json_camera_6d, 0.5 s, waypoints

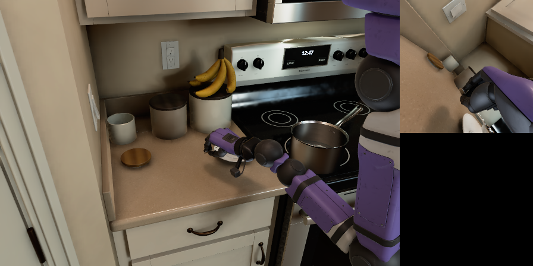R 34 61 992, -33 41 85, -65 -75 12, 0, tips 15 43 122, 23 58 122, 7 55 122, -7 29 64, -17 31 57. Base. Camera 606, 0 -87 -50
{"arm": {"position": [0.034, 0.061, 0.992], "rotation": [-0.689, 0.511, -0.514, -0.647, -0.753, 0.119], "gripper": 0.000, "thumb": [0.015, 0.043, 0.122], "index": [0.023, 0.058, 0.122], "middle": [0.007, 0.055, 0.122], "ring": [-0.007, 0.029, 0.064], "little": [-0.017, 0.031, 0.057]}, "base": [0.000, 0.000, 0.000]}

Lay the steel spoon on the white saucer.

{"arm": {"position": [0.034, 0.087, 1.006], "rotation": [-0.669, 0.541, -0.509, -0.688, -0.710, 0.150], "gripper": 0.000, "thumb": [0.015, 0.055, 0.117], "index": [0.022, 0.053, 0.120], "middle": [0.006, 0.049, 0.119], "ring": [-0.008, 0.029, 0.063], "little": [-0.017, 0.031, 0.058]}, "base": [0.000, 0.000, 0.000]}
